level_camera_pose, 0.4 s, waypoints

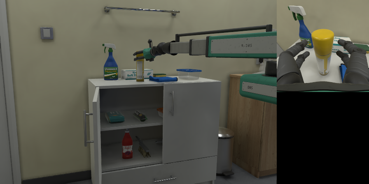R 19 26 1646, -52 22 82, 85 0 53, 81, tips 19 -49 147, 18 48 147, -18 48 146, -18 -49 146. Camera 1048, 0 16 99, 100 0 0
R505506661448522582585500553081t500500500i500500500m500500500r500500500

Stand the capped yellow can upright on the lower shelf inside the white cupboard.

R505523661448521583585500553081i500501500
